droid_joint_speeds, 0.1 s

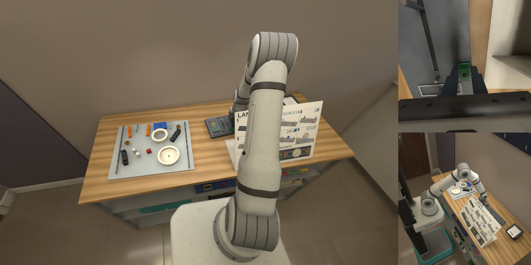R joints 17 44 105 0 30 67, 565 -151 46, 0 0 -100, -99 -12 0, 22. Torso joints 598. Base. Head -9 52. Camera -2 139 763, 61 -9 -78, -15 -99 0

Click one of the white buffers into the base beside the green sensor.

[0.00, -0.15, 0.04, 0.00, 0.11, 0.00, 0.80, 0.001, 0.000, 0.000, 0.00, 0.00, 0.00]
